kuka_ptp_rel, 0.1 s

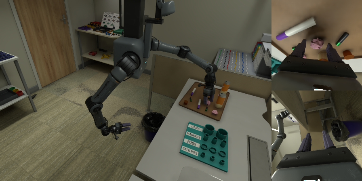R joints -39 24 -49 60 35 66 -71, 32 -145 533, 78 62 -10, -8 -6 -99, 41. L joints 78 24 -92 60 -64 -5 83, 647 164 754, 19 -16 -97, 66 75 0, 70. Torso joints 314. Base. Camera 349 -1094 1581, -23 80 -56, 95 30 4

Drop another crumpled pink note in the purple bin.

R: PTP_REL {A1 -0.05, A2 0.04, A3 0.04, A4 0.00, A5 0.01, A6 0.04, A7 0.03}
L: PTP_REL {A1 -0.23, A2 -0.29, A3 -0.06, A4 -0.38, A5 0.24, A6 -0.02, A7 -0.11}
